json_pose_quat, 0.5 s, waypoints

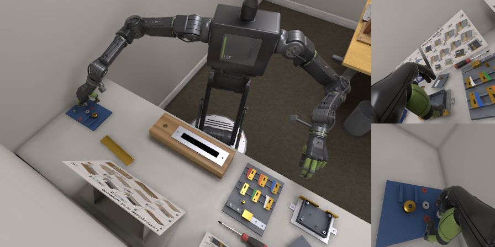R 359 -690 44, -1 -1 -100, 65 -76 0, 19, tips 16 23 107, 17 71 108, 6 43 74, -10 40 66, -21 39 60. L 513 337 157, 50 -3 -87, -86 8 -50, 60, tips 15 -9 124, 23 -85 126, 6 -85 125, -10 -40 66, -22 -39 59. Base. Camera 984 -46 1007, -55 -11 -83, -24 97 3
{"right": {"position": [0.359, -0.690, 0.044], "rotation": [0.001, 0.937, 0.348, -0.005], "gripper": 0.019, "thumb": [0.016, 0.023, 0.107], "index": [0.017, 0.071, 0.108], "middle": [0.006, 0.043, 0.074], "ring": [-0.010, 0.040, 0.066], "little": [-0.021, 0.039, 0.060]}, "left": {"position": [0.513, 0.337, 0.157], "rotation": [0.180, -0.651, 0.714, -0.187], "gripper": 0.060, "thumb": [0.015, -0.009, 0.124], "index": [0.023, -0.085, 0.126], "middle": [0.006, -0.085, 0.125], "ring": [-0.010, -0.040, 0.066], "little": [-0.022, -0.039, 0.059]}, "base": [0.000, 0.000, 0.000]}

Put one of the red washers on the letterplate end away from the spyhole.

{"right": {"position": [0.352, -0.692, 0.011], "rotation": [-0.001, 0.937, 0.348, -0.009], "gripper": 0.013, "thumb": [0.017, 0.027, 0.106], "index": [0.017, 0.068, 0.107], "middle": [0.006, 0.043, 0.073], "ring": [-0.010, 0.041, 0.066], "little": [-0.021, 0.039, 0.059]}, "left": {"position": [0.513, 0.338, 0.157], "rotation": [0.180, -0.651, 0.713, -0.187], "thumb": [0.015, -0.010, 0.124], "ring": [-0.010, -0.040, 0.065], "little": [-0.021, -0.039, 0.059]}}
